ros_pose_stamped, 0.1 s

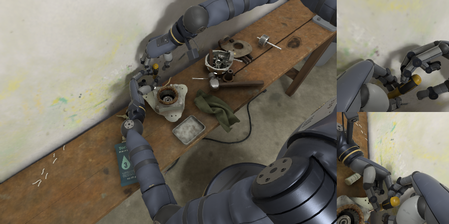R 589 84 190, 15 0 -99, 57 82 9, 33, tips 15 23 124, 24 71 125, 6 71 125, -10 41 66, -21 40 59. L 601 94 147, 7 -100 -6, -99 -6 -15, 14, tips 15 -32 124, 24 -60 125, 7 -61 126, -10 -42 56, -22 -42 51. Base. Camera 137 405 783, 41 -33 -85, -66 -75 -3
right_pose: {position: {x: 0.5894, y: 0.0841, z: 0.1903}, orientation: {x: 0.303, y: 0.950, z: 0.024, w: 0.069}}
right_gripper: {position: 0.0326}
right_thumb: {thumb_x: 0.0151, thumb_y: 0.0230, thumb_z: 0.1243}
right_index: {index_x: 0.0235, index_y: 0.0705, index_z: 0.1252}
right_middle: {middle_x: 0.0064, middle_y: 0.0706, middle_z: 0.1250}
right_ring: {ring_x: -0.0097, ring_y: 0.0408, ring_z: 0.0657}
right_little: {little_x: -0.0211, little_y: 0.0396, little_z: 0.0593}
left_pose: {position: {x: 0.6011, y: 0.0939, z: 0.1469}, orientation: {x: 0.496, y: -0.535, z: 0.533, w: 0.429}}
left_gripper: {position: 0.0138}
left_thumb: {thumb_x: 0.0152, thumb_y: -0.0316, thumb_z: 0.1245}
left_index: {index_x: 0.0240, index_y: -0.0602, index_z: 0.1255}
left_middle: {middle_x: 0.0066, middle_y: -0.0605, middle_z: 0.1258}
left_ring: {ring_x: -0.0104, ring_y: -0.0420, ring_z: 0.0563}
left_little: {little_x: -0.0219, little_y: -0.0421, little_z: 0.0513}
base: {forward: 0.0000, left: 0.0000, turn_left: 0.000}

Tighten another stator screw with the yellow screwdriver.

right_pose: {position: {x: 0.5922, y: 0.0833, z: 0.1911}, orientation: {x: 0.166, y: 0.983, z: 0.015, w: 0.070}}
right_thumb: {thumb_x: 0.0152, thumb_y: 0.0231, thumb_z: 0.1243}
right_middle: {middle_x: 0.0064, middle_y: 0.0707, middle_z: 0.1250}
right_little: {little_x: -0.0217, little_y: 0.0396, little_z: 0.0587}
left_pose: {position: {x: 0.6012, y: 0.0940, z: 0.1469}, orientation: {x: 0.496, y: -0.534, z: 0.533, w: 0.429}}
left_gripper: {position: 0.0000}
left_thumb: {thumb_x: 0.0161, thumb_y: -0.0440, thumb_z: 0.1214}
left_index: {index_x: 0.0230, index_y: -0.0544, index_z: 0.1238}
left_middle: {middle_x: 0.0062, middle_y: -0.0537, middle_z: 0.1230}
left_ring: {ring_x: -0.0107, ring_y: -0.0423, ring_z: 0.0560}
left_little: {little_x: -0.0212, little_y: -0.0413, little_z: 0.0519}
base: {forward: 0.0000, left: 0.0001, turn_left: 0.000}
